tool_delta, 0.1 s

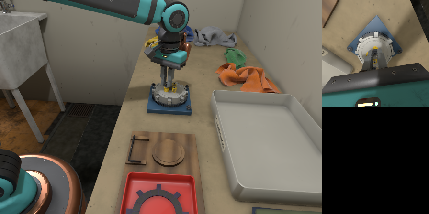R 35 365 622, 0 100 0, -85 0 53, 14. Camera 460, 2 61 79, 100 -4 0

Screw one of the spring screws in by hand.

R500500500500500431500
